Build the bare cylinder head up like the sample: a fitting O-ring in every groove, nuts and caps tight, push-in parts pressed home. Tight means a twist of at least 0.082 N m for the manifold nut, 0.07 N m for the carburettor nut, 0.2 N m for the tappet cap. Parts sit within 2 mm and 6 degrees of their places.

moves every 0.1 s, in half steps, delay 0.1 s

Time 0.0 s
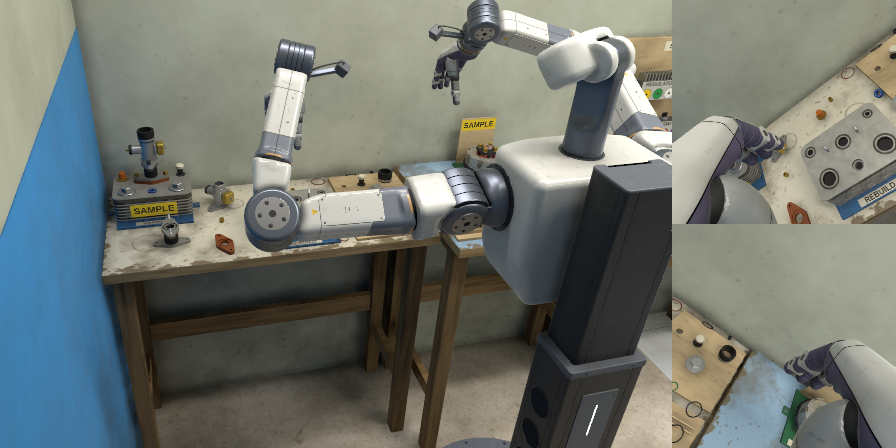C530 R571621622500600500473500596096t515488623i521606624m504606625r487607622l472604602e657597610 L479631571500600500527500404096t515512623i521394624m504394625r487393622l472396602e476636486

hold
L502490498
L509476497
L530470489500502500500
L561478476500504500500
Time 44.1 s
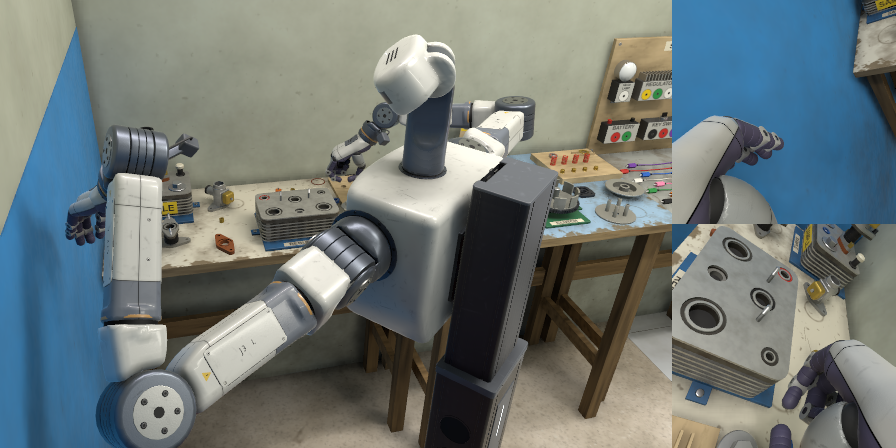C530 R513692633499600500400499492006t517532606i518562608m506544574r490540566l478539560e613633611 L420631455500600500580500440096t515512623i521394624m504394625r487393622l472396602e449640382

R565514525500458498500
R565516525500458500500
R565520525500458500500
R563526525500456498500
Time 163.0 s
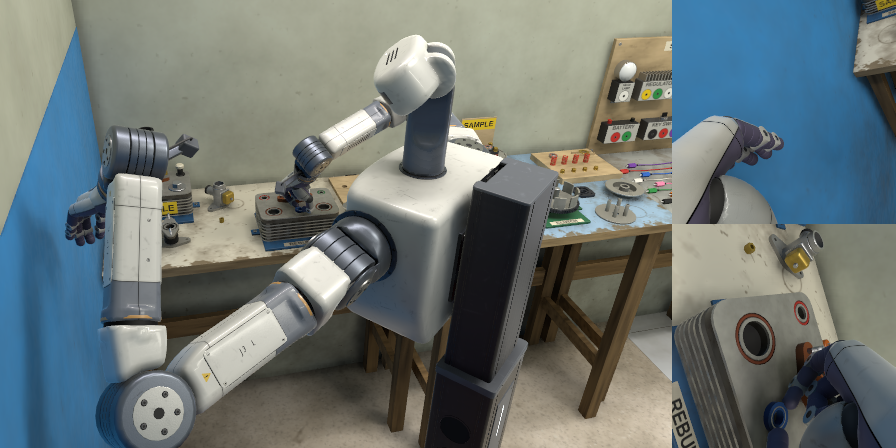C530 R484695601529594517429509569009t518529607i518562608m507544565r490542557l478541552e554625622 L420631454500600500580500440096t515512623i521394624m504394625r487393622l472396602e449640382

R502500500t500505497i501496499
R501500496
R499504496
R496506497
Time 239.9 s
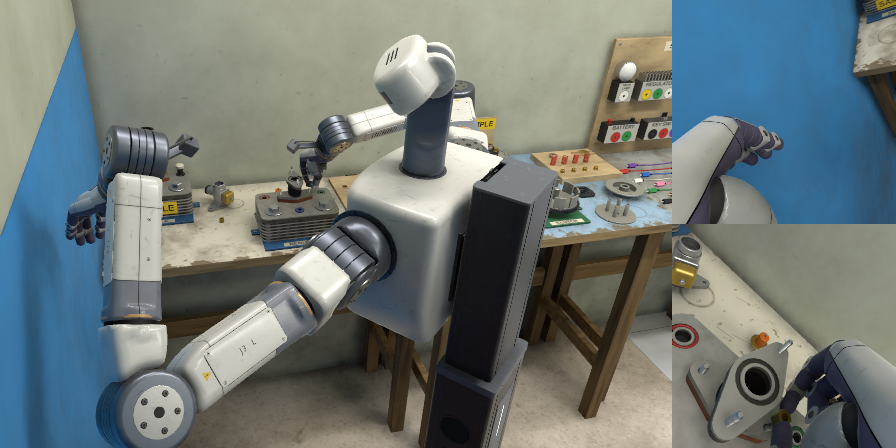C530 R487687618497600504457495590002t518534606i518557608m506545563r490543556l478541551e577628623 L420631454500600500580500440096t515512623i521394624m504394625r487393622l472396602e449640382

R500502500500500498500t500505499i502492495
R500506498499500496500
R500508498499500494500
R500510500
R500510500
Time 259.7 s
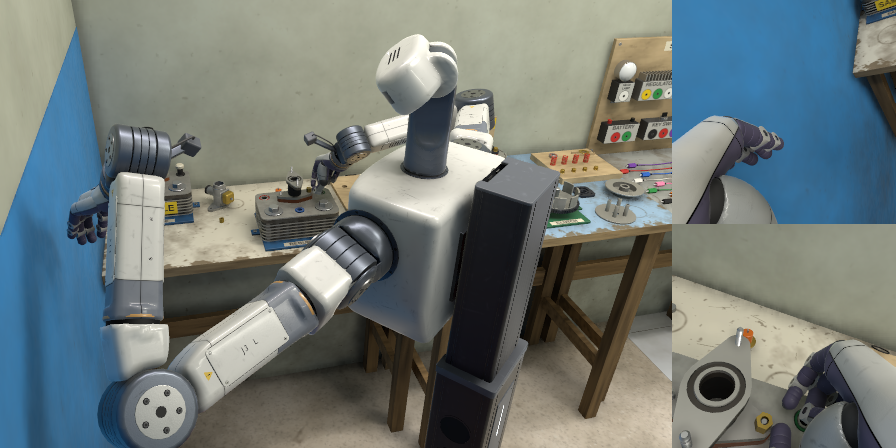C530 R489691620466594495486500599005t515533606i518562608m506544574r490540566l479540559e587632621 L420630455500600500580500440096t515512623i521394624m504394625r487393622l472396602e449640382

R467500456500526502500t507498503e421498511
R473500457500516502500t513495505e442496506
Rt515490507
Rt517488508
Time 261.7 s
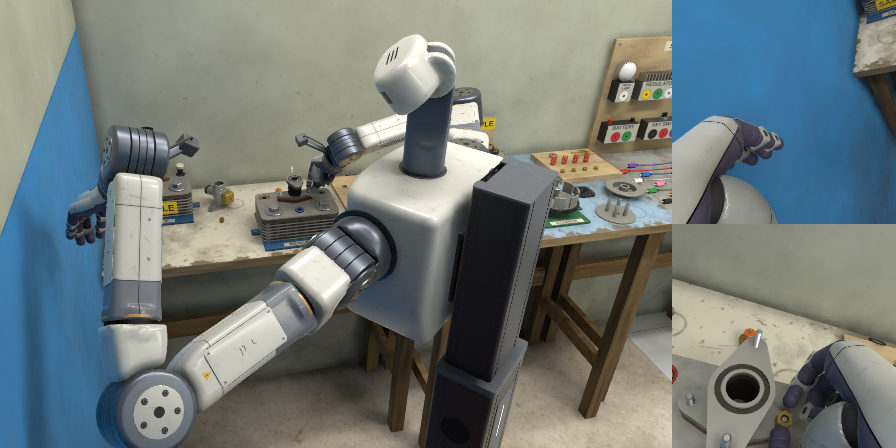C530 R487691617466594497491500600008t518531606i518563608m506544574r490540566l479540560e582632622 L420630455500600500580500440096t515512623i521394624m504394625r487393622l472396602e449640382

R502500498502520514500
R502502500499522516500
R502502500499522516500
R500502500500516514500
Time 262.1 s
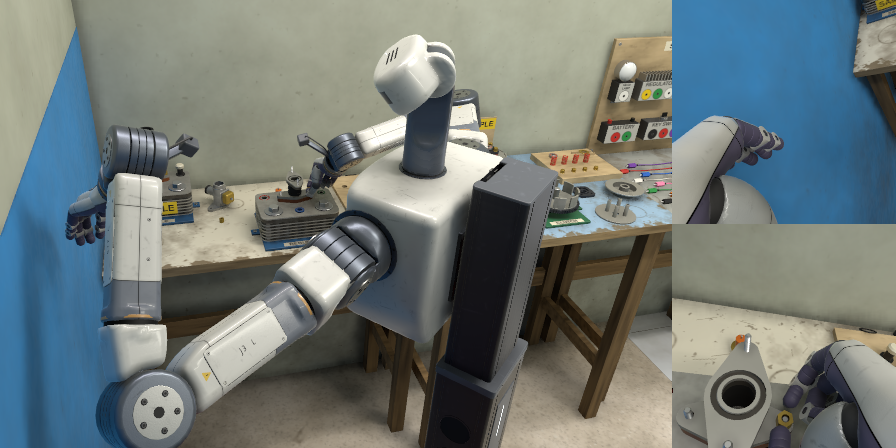C530 R487691617457590502504499600008t518531606i518563608m506544574r490540566l479540560e581634623 L420630454500600500580500440096t515512623i521394624m504394625r487393622l472396602e449640382

R500500500500512510500t500505500i501495500
R500500500499508506500
Rt500501500i500495500
R500500500500502500500t500498500i500495500
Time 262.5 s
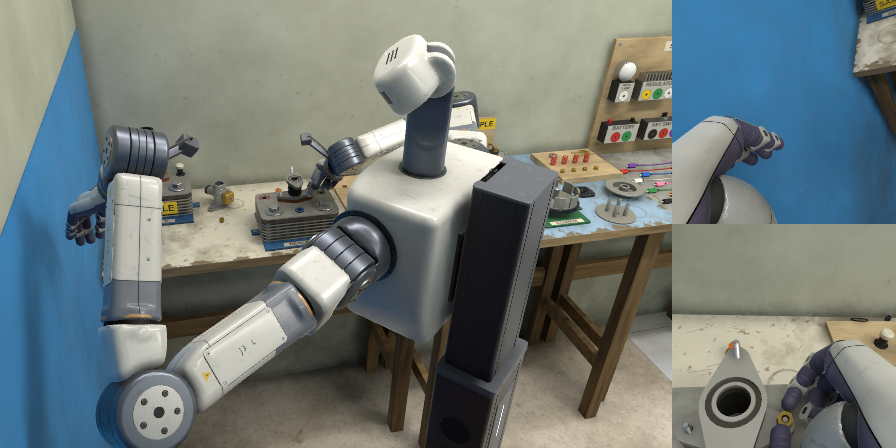C530 R486691617451587506514500599004t517533607i518560608m506544574r490540566l479540560e580635623 L420631454500600500580500440096t515512623i521394624m504394625r487393622l472396602e449640382

Ri500495500
Ri500497500
R500500500500504500500t501508496i501494496m500500499r500500499l500500499e490496500
R498500498500514500500t502516492i503488491m500500497r500500497l500500497e477494504
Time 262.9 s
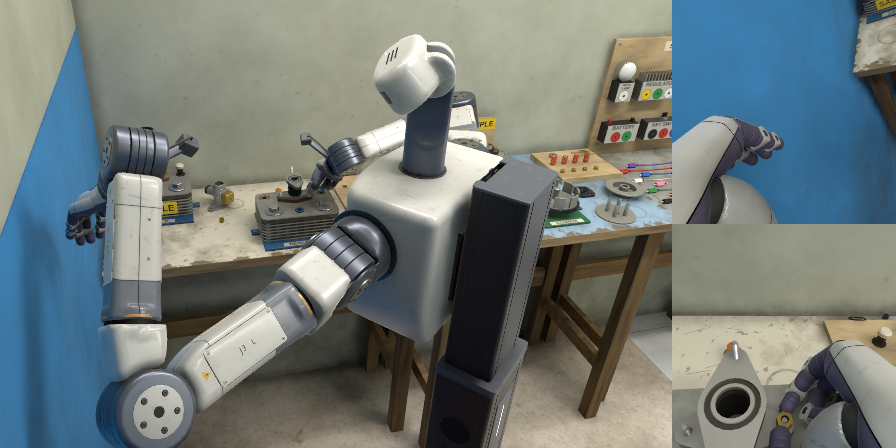C530 R486691617451587507515500599004t517531607i519556608m506544574r490540566l479540560e580635623 L420630455500600500580500440096t515512623i521394624m504394625r487393622l472396602e449640382

R498500498500526500500t503520489i504484488
R498500498500534500500i504483487m500500497r500500497l501501497
R498500498500534500500t502520489i504481487m500500497r500500497l501501498
R498500500500522500500m500500497l501501498
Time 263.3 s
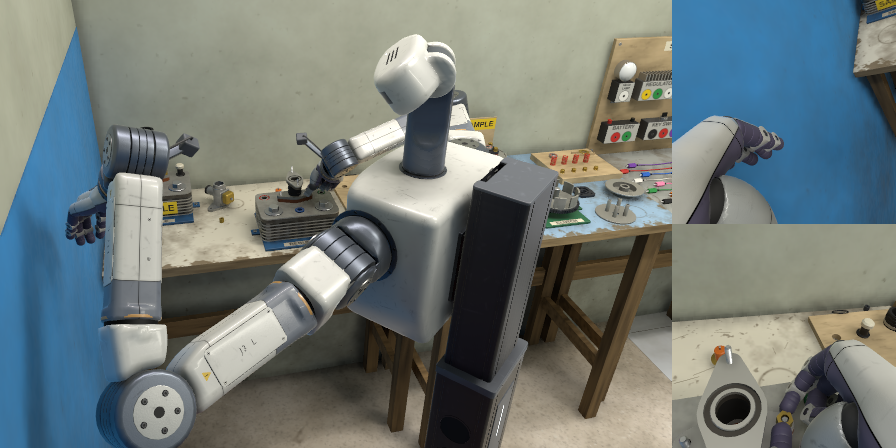C530 R487691617452587514530500596001t517534606i519556608m507544571r490540563l479540556e573635623 L420630454500600500580500440096t515512623i521394624m504394625r487393622l472396602e449640382

R498500500500510500500i504481486m500500497r500500497l500500498
hold
R498502502500502500500t503519488m500500497r500501497l500500498
hold
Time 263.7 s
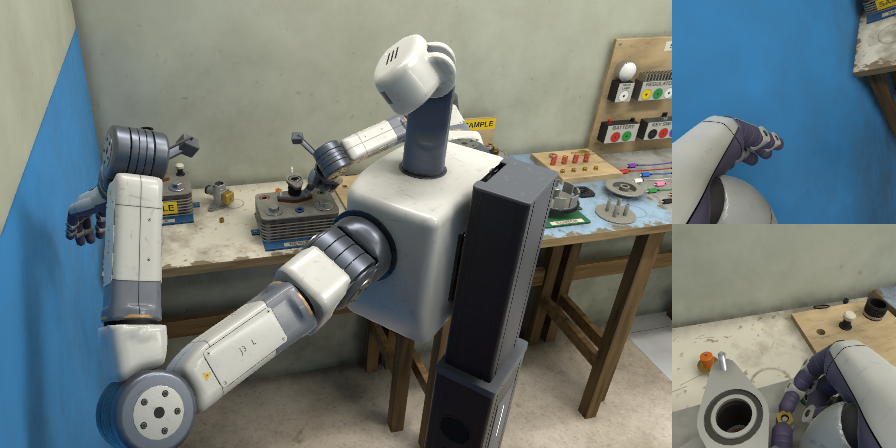C530 R487691617454587519539500592001t517534606i519556609m507544567r490540560l479540554e569636624 L420630454500600500580500440096t515512623i521394624m504394625r487393622l472396602e449640382

Rm500500497r500501498l500501498
hold
Rm500501498r499501499
hold
Rt502510495i502489494
Rt500499500i500499500m500499501r501499500
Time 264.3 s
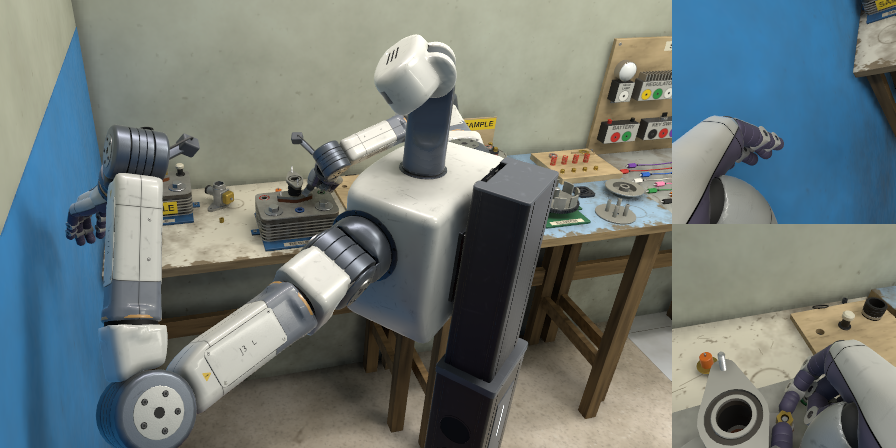C530 R487691617454587520540500592002t517534606i519556609m507545563r490542557l478541552e568636624 L420630454500600500580500440096t515512623i521394624m504394625r487393622l472396602e449640382

Rt500498500i500502500
Rt500495501i499505500
R500500502t500495500i499505500
hold
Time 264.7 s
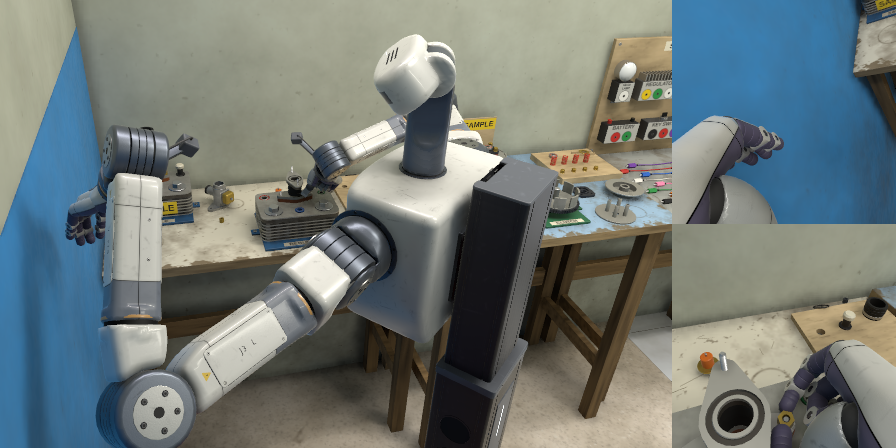C530 R486691617454587520540500592006t517531607i519559609m507544564r491541557l478541551e568636624 L420631454500600500580500440096t515512623i521394624m504394625r487393622l472396602e449640382

Rt500501499i499503499m500500504r499500503l500500502
Rm500500506r500499504l500499503
Rm500500506r499500507
Rm500500506r500500505l501498505
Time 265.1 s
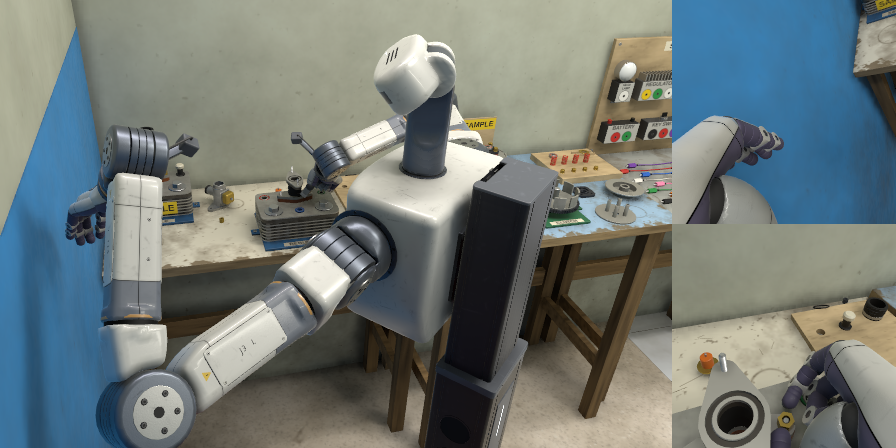C530 R486691618454587520540500592008t517530606i518563608m507544567r490540559l478541553e569636624 L420630454500600500580500440096t515512623i521394624m504394625r487393622l472396602e449640382

hold
Rm500500503r500500502l500499504
Rr500500502l500500502
hold
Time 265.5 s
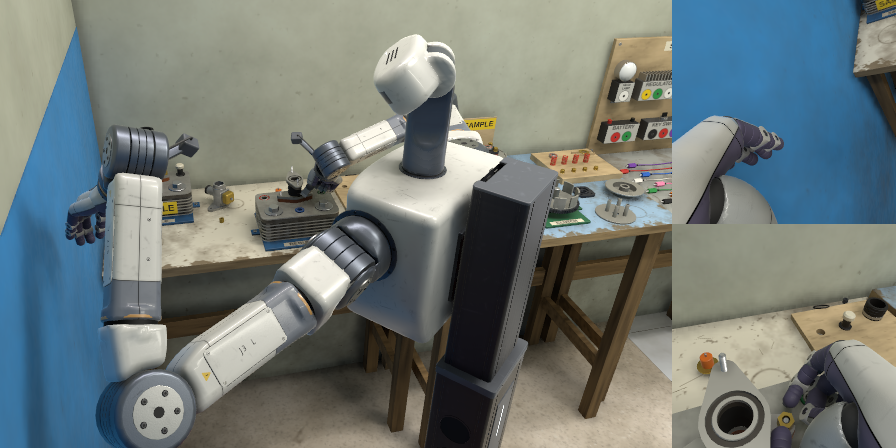C530 R486691618454587520540500592008t517531606i518563608m507544574r490540566l479539559e569636624 L420631455500600500580500440096t515512623i521394624m504394625r487393622l472396602e449640382

hold
R500500500500494498500
R500500500501488496500
R500500500499482492500
R500500500500478490500
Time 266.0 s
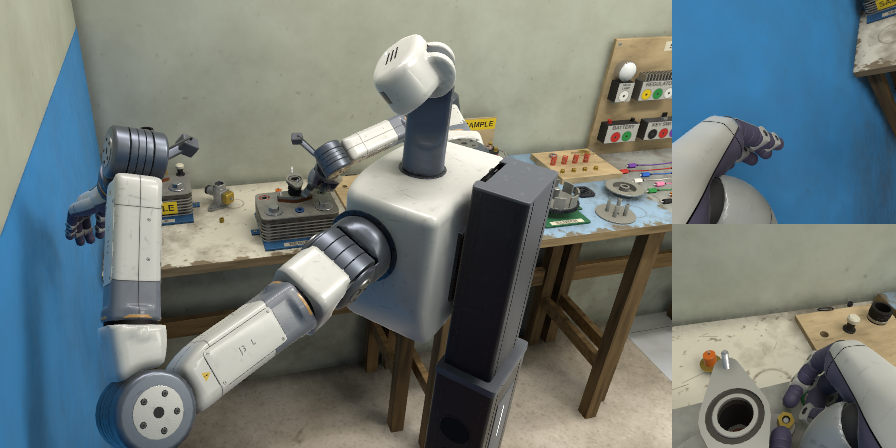C530 R486691617455588517535499594008t517531606i518563608m507544574r490540566l479539559e570636624 L420631455500600500580500440096t515512623i521394624m504394625r487393622l472396602e449640382

R500498500500472490500
R500498502500466490500
R500498502500464490500e539486499
R500500502500462490500
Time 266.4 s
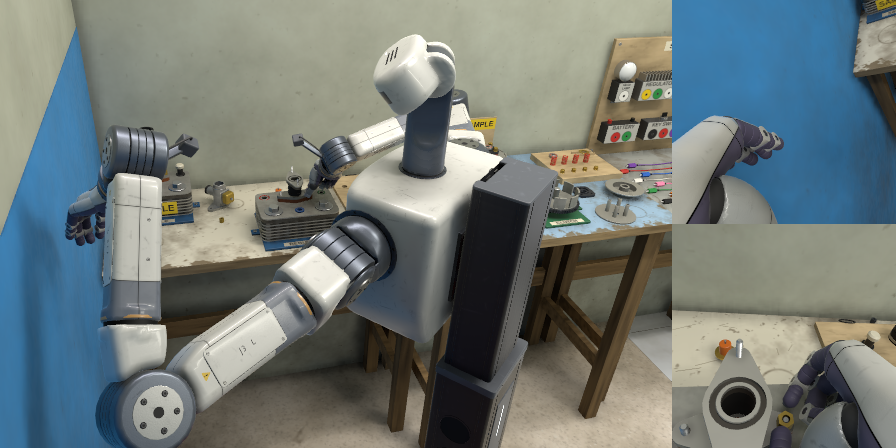C530 R486691617459591508515497599008t517531606i518563608m507544574r490540566l479539559e575634623 L420631455500600500580500440096t515512623i521394624m504394625r487393622l472396602e449640382

R500500500497462491500
R500500500497464491500
R500500502497468493500
R500500502499472496500
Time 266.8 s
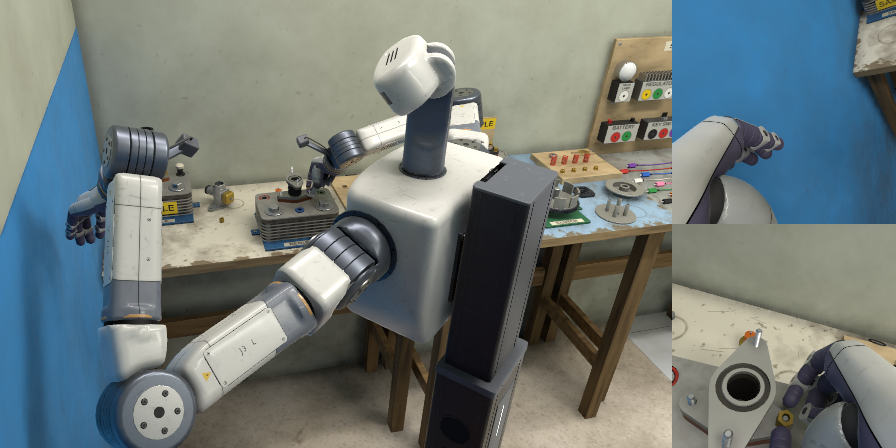C530 R487691617465594497488499599008t517531606i518563608m507544574r490540566l479539559e583633622 L420630455500600500580500440096t515512623i521394624m504394625r487393622l472396602e449640382

R500500502498478498500
R502498500498484498500t501500500
R510500504498490500500t501503499i500497498r500500499
R515500507t501501501i500499500r499500500
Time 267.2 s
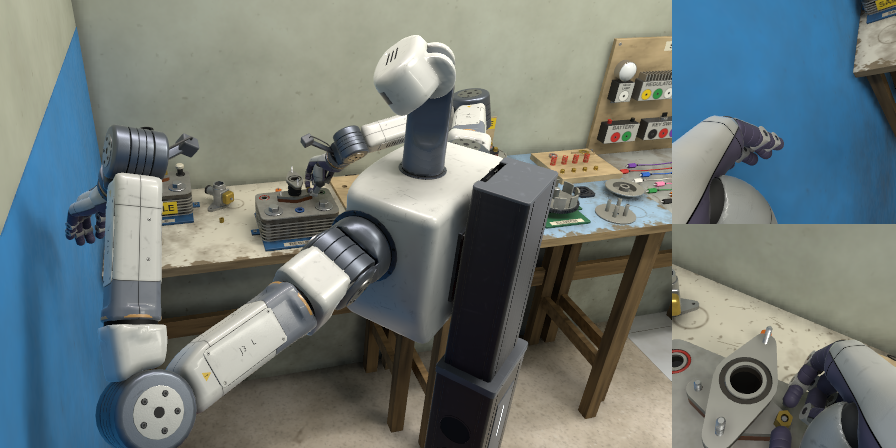C530 R487691617468594491474500597008t517531606i518563608m507544574r490540566l479539559e587632621 L420631455500600500580500440096t515512623i521394624m504394625r487393622l472396602e449640382

R515502517500500500500t500504499i500496499m500500499r500500499
R506500523t500507498i501494498m500500497r500500497l500500497
R475500514t500499500i500500501m500500501r500500501l500500501
R448500495t501500500l500500501e442494516
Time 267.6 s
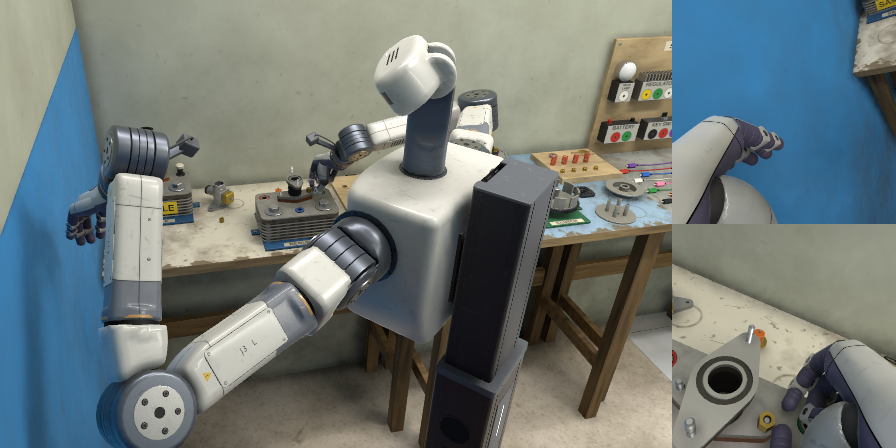C530 R489691620467594491474500596001t517535605i519558606m507544572r490540564l478539558e592632620 L420630454500600500580500440096t515512623i521394624m504394625r487393622l472396602e449640382

R457502464t502496502r500500502e445494513
R481504446e468498509
R512504455t510495505e508504499
R532500479t512491507e540502491
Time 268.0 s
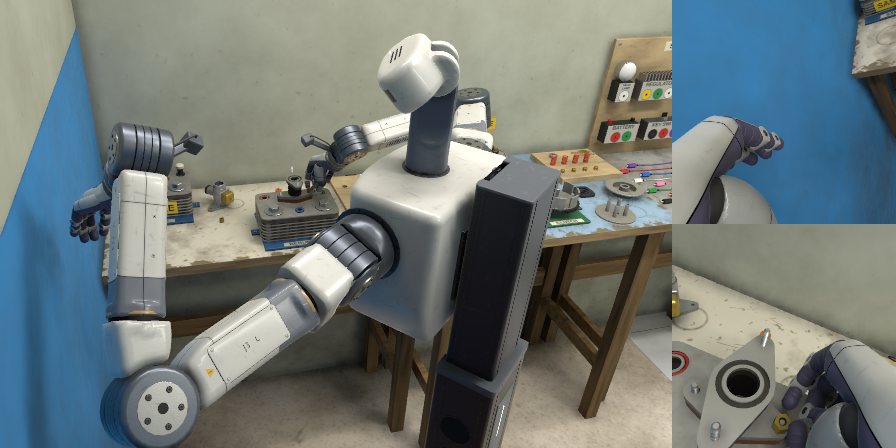C530 R487691615467594490473500596005t513534605i518564609m507544574r490540566l478539560e587632622 L420630455500600500580500440096t515512623i521394624m504394625r487393622l472396602e449640382

R528500523t506497503i500498499
R509502544t501500500
R470502531t499501499i500498499
R445502499
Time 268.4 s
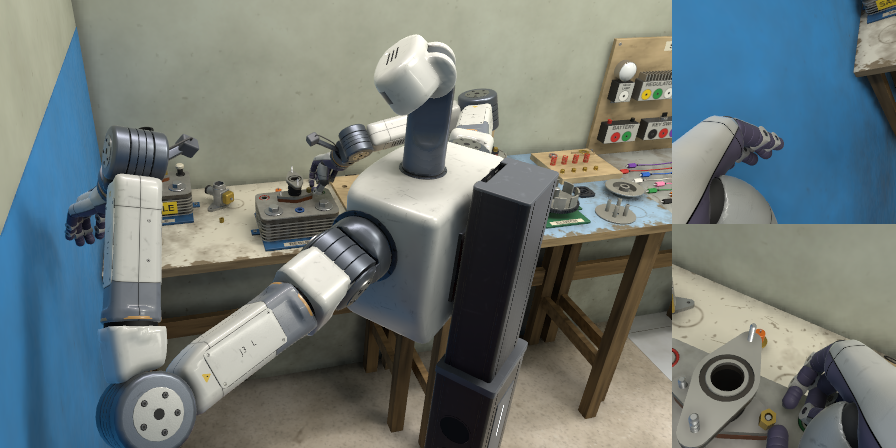C530 R489691620467594491474500596008t518530608i518562608m507544574r490540566l478539560e592632620 L420630454500600501580501440096t515512623i521394624m504394625r487393622l472396602e449640382

R455500466t502502500
R481500448t508501501
R513500458
R534496479t512494505
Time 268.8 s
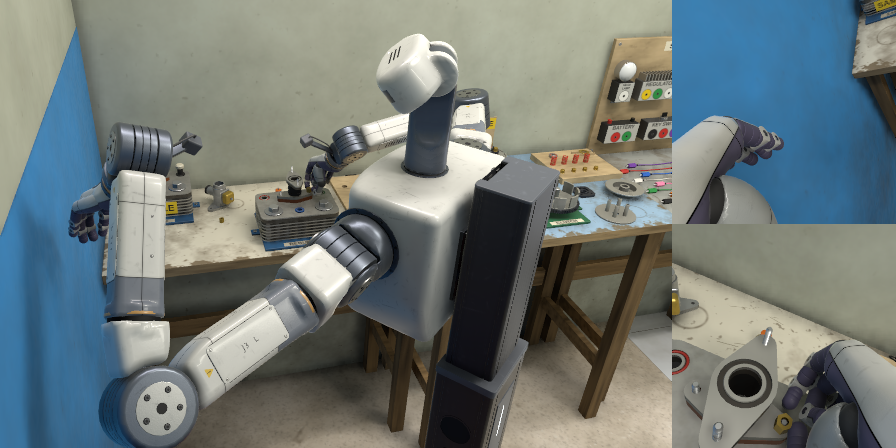C530 R487692617468594491474501597000t508538602i518562608m507544574r490540566l478539560e586632622 L420630456500600500580500440096t515512623i521394624m504394625r487393622l472396602e449640382

R527498521t507496502i500499499
R505500541t502498501i501497498
R468502531t499499500e470492509
R447502501e440492516
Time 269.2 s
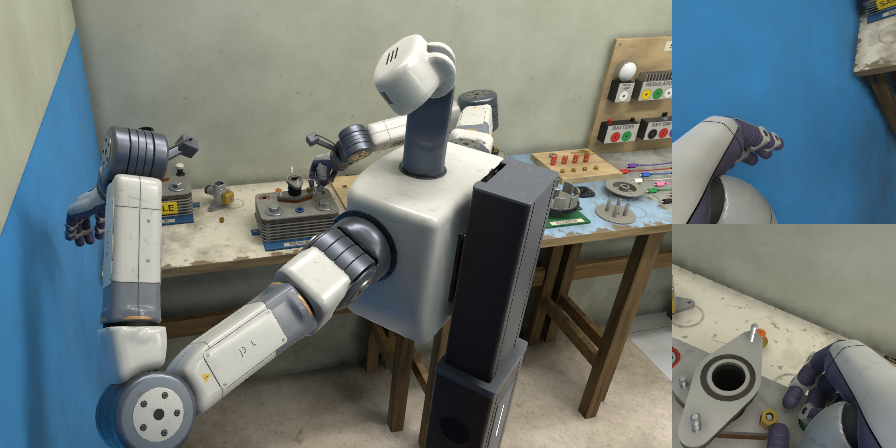C530 R489691620468594491473500596007t518530607i518562608m507544574r490540566l478539560e592633620 L420630454500600501580500440096t515512623i521394624m504394625r487393622l472396602e449640382

R452500470e445496515
R479500448t508500501e470502509
R514500456t513497503e512502500
R534496477500496502500t515493506
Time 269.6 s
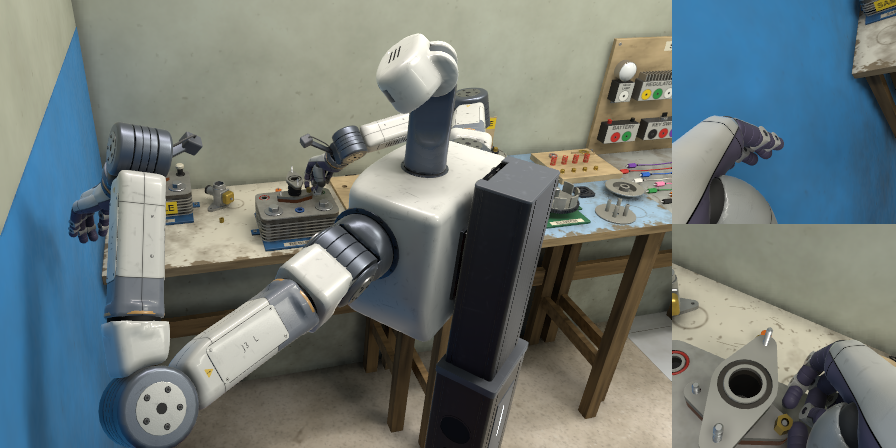C530 R487692617468594491474501597000t507538602i518562607m507544574r490540566l478539560e586632622 L420630456500600500580500440096t515512623i521394624m504394625r487393622l472396602e449641382

R527498523502492498500t509496503i500499500
R503500543500486498500t500499500i500496499
R466502531500482500500
R446502497500480500500t497501499
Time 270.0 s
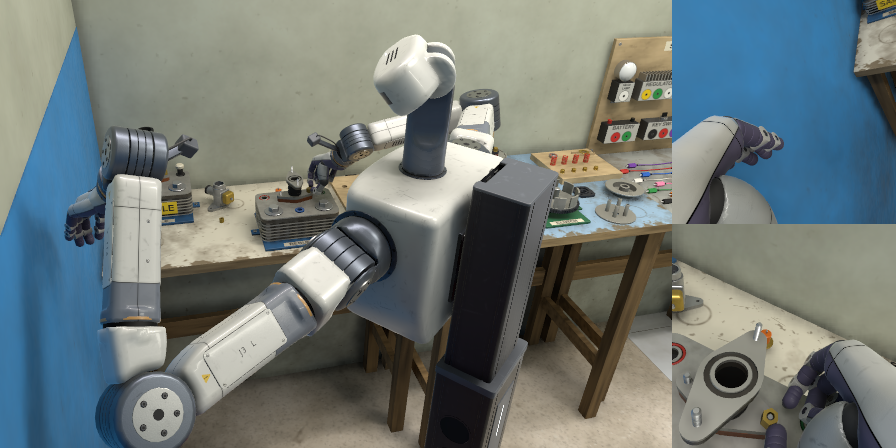C530 R489691619468594488467501594009t520529608i518562608m507544574r490540566l478539560e593632620 L420630454500600501580501440096t515512623i521394624m504394625r487393622l472396602e449640382

R460502471500482500500t499505497
R495500461500482500500t500503497i500502500
R538502480500480500500
R557498512500480502500i500499500
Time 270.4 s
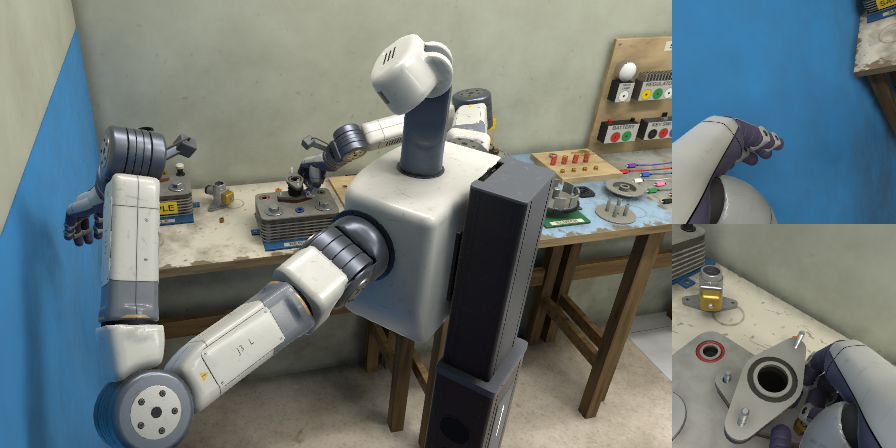C530 R484692614470594484454500589007t517532606i518563608m507544574r490540566l478539560e589632621 L419631455500600500580500440096t515512623i521394624m504394625r487393622l472396602e449640382

R532498540500480500500t501503499i501496498m500500499r500500499l501500499
R494500546500482500500t501508497i502487494m500500497r500500497l501500498
R457500517500488500500t502514494i503486493l501500497
R447502481m500500497r500500497e446492517 Le500498500
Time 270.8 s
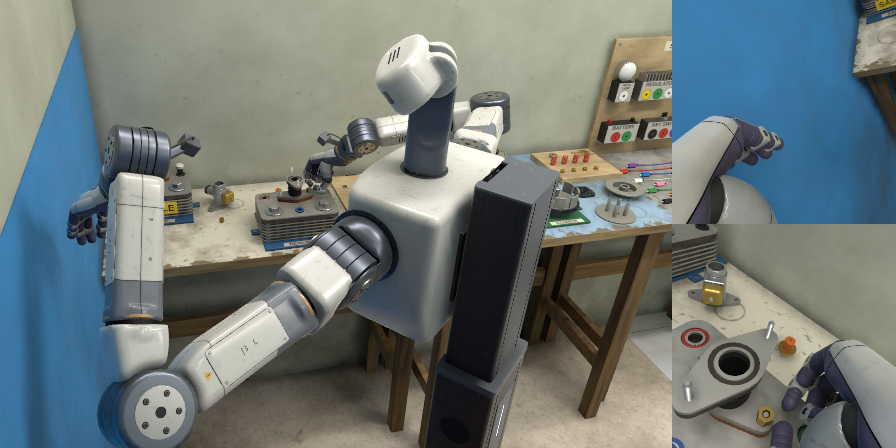C530 R488691620472594481443500582000t518536604i519557605m507544573r490540564l479539558e598632618 L420630455500600500580500440096t515512623i521394624m504394625r487393622l472396602e449640382

R474500453t501494504i498507504m499500502r500500502l500500502
R501502447t504490507i498509505r500500502l500500502
R532510477t505487507i498508505m500500503
R548506518t502492504i499503501r500500501l500500501
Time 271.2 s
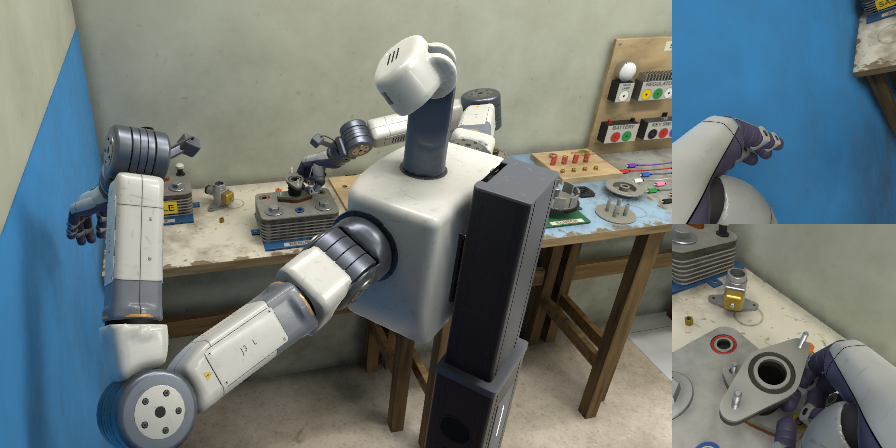C530 R486691613473594480442500581004t517533606i519560607m506544574r490540565l479539559e595632619 L419631454500600500580500440096t515512623i521394624m504394625r487393622l472396602e449640382

R529500544t501499500
R502504547498504500500t500502499
R465500516500512502500
R448500481500524500500
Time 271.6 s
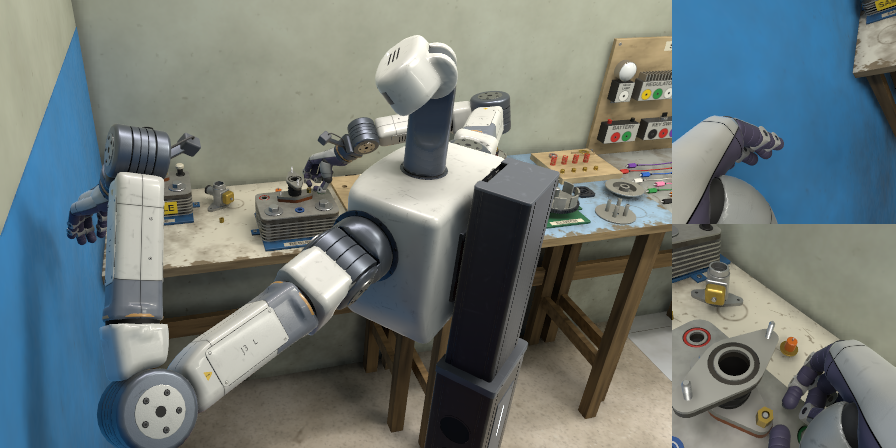C530 R488692621472594481445500583006t516532606i518562608m506544574r490540566l479539559e596632619 L420630455500600500580501440096t515512623i521394624m504394625r487393622l472396602e449640382

R465500455500530500500
R493500444500530500500t507500502
R522498457500528500500t513496505e493498505
R536496480500528500500t514492506e513498496
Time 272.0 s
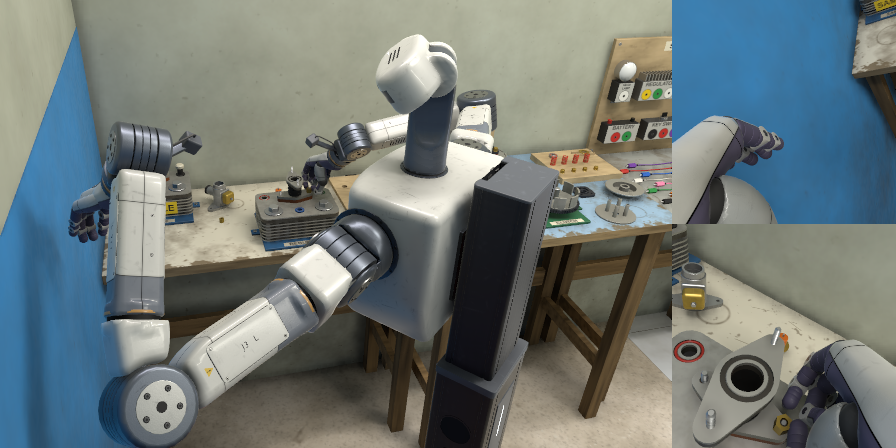C530 R487692617469594486461501592000t508540601i518562608m506544574r490540566l479539559e591632621 L420630456500600500580500440096t515512623i521394624m504394625r487393622l472396602e449640382

R526498517502532498500t509495503e506498499
R506502538500532500500t500499501e483498505
R473500530500532500500t497500500
R448500505500532500500
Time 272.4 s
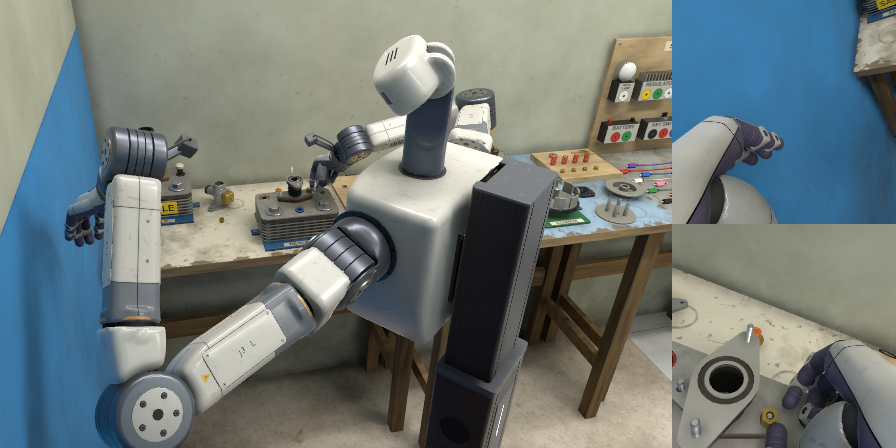C530 R489691619467594492480501598009t520529609i518562608m506544574r490540566l479539559e590632621 L420630454500600501580500440096t515512623i521394624m504394625r487393622l472396602e449641382

R452500482502532498500t500506496
R475504469502530500500
R523504472500520500500
R551498484500506500500t502498500i500502500
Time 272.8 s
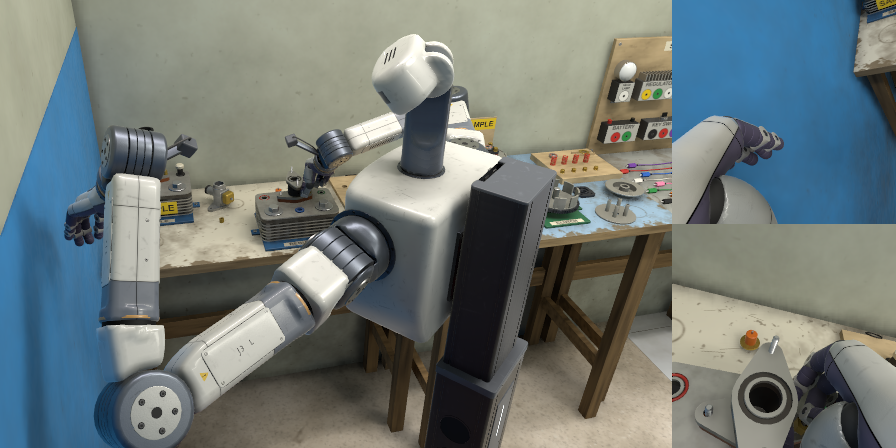C530 R483692615466594500501500600004t517534605i518562608m506544574r490540566l479539559e575632623 L419631455500600500580500440096t515512623i521394624m504394625r487393622l472396602e449641382

R534496506500488500500t501497501
R499500516500476500500t500497501i500498498
R483500517500480500500i500498499
Ri500499500
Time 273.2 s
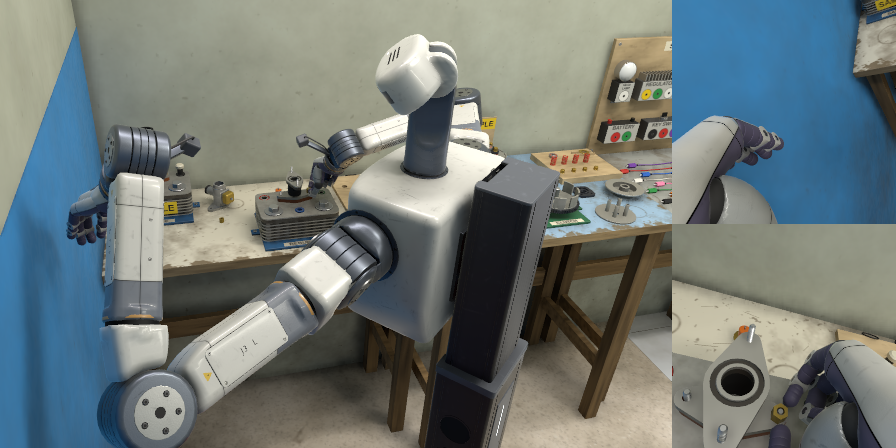C530 R487691616466594497493500600007t518531606i518564607m506544574r490540566l479539559e582632623 L420630454500600500580500440096t515512623i521394624m504394625r487393622l472396602e449641382

hold
hold
hold
hold
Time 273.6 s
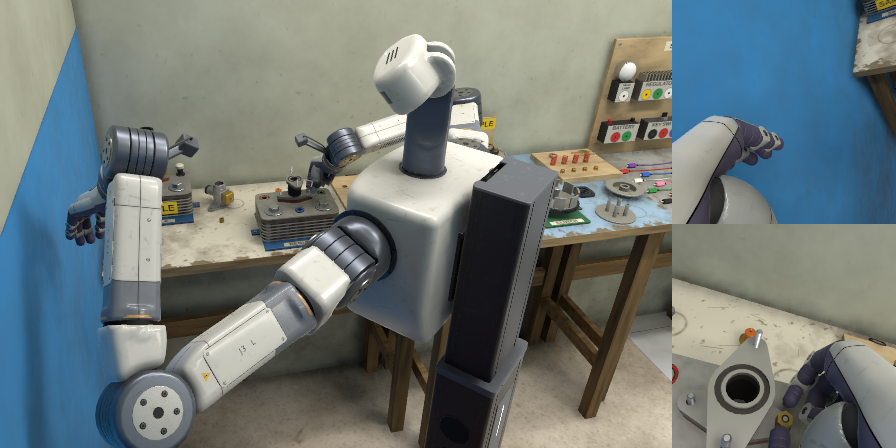C530 R487691617466594497491500600008t518531606i518563608m506544574r490540566l479539559e582632622 L420630454500600500580500440096t515512623i521394624m504394625r487393622l472396602e449641382

R498500502500494500500
R498500500498486500500
R500500500498478502500
R502500502495472503500
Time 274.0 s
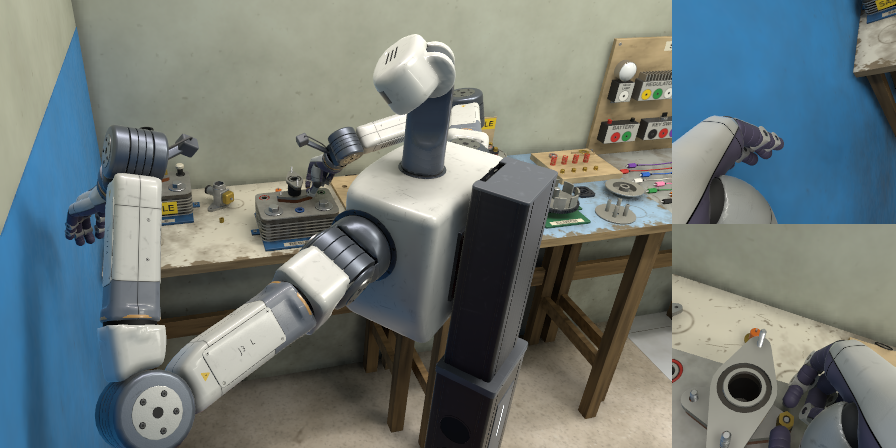C530 R486691617467594494484501599008t518531606i518563608m506544574r490540566l479539559e584632622 L420631454500600500580500440096t515512623i521394624m504394625r487393622l472396602e449641382

R502500502495466505500
R500500502495462505500
R500500502495458507500
R500500502494458509500
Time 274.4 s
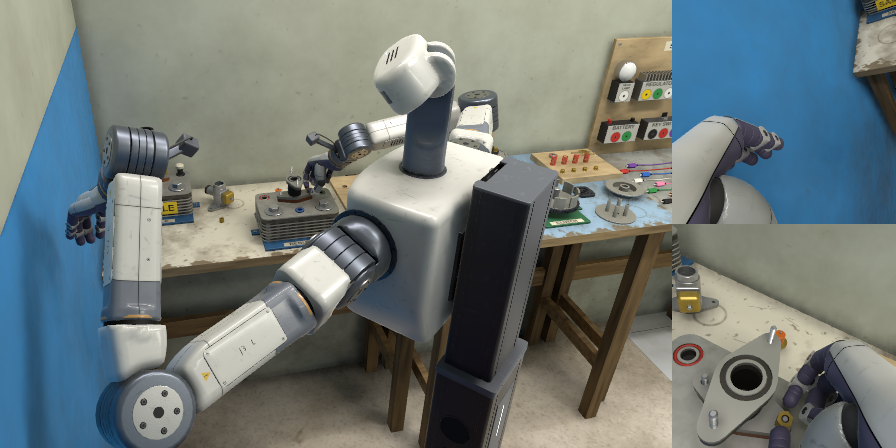C530 R486691617467593483461503592008t518531606i518563608m506544574r490540566l479539559e592633620 L420630455500600500580500440096t515512623i521394624m504394625r487393622l472396602e449641382

R500500500494460509500
R500500500494462509500
R500500502496464511500
R500500502496468511500
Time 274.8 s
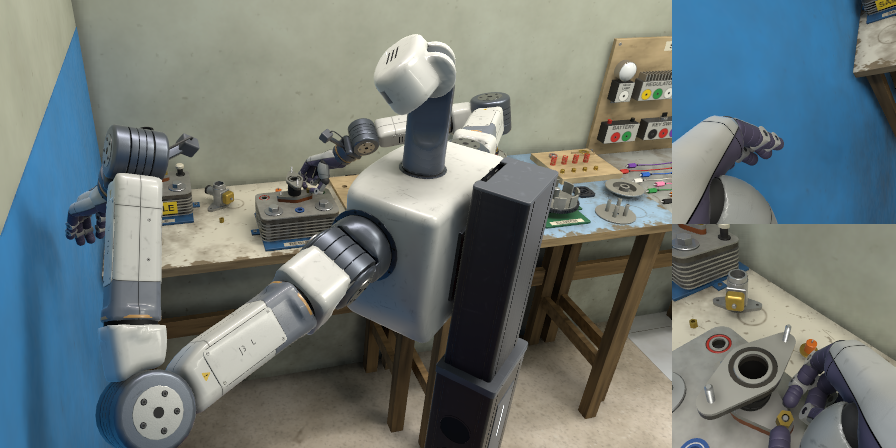C530 R486691616468590470437503577008t518531606i518563608m506544574r490540566l479539559e599633618 L420630455500600500580500440096t515512623i521394624m504394625r487393622l472396602e449641382

R500500500496474510500
R500500500497482508500t500505500i500495500
hold
Ri501495500
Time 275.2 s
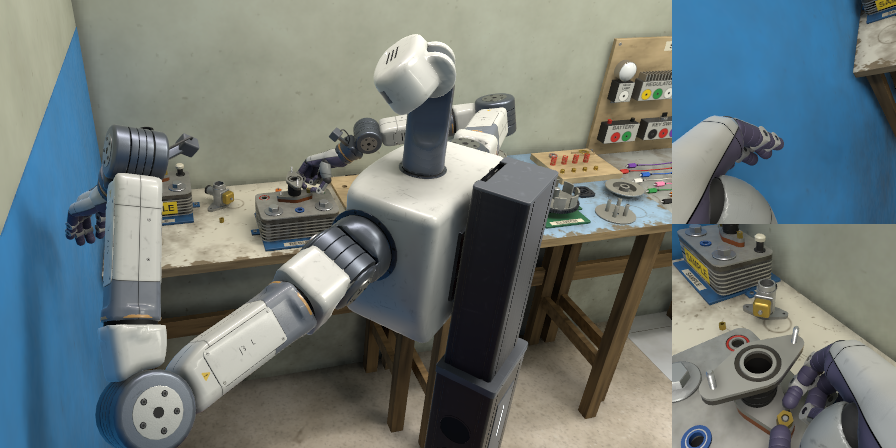C530 R486691616468587462425500566004t518533606i518561608m506544574r490540566l479539559e602633617 L420631455500600500580500440096t515512623i521394624m504394625r487393622l472396602e449641382

Rt500498500i501495500
R498500502500502500500i500499500
Rt501505496i501494496m500500499r500501499l500500499
R500502500500504500500t501515492i502488492m500500497r500500497l500500497
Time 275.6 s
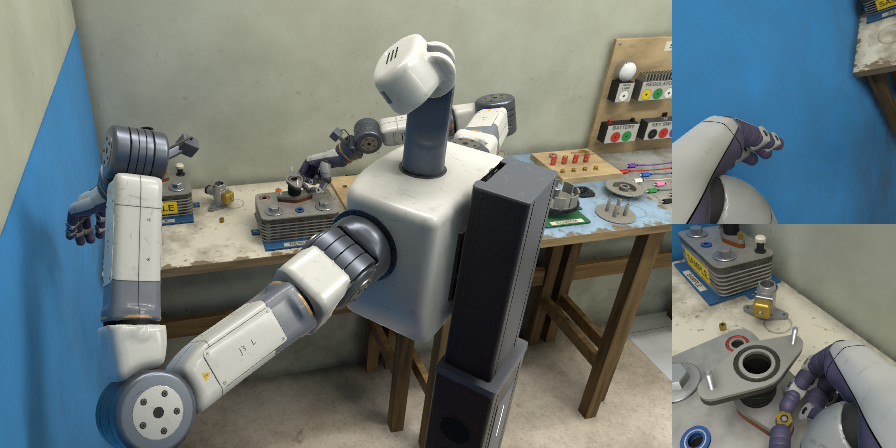C530 R486691616467587463425500566004t518532607i519557608m506544574r490540566l479539559e602633616 L420631455500600500580500440096t515512623i521394624m504394625r487393622l472396602e449641382

R502502498500516500500t502519489i503484489l501500497
R502500498500530500500i503484489m500500497r500500497
R500500498500536500500t502519489i502482488m500500497r500500497l501501498
R500500498500536500500m500500497l500500498e491496505
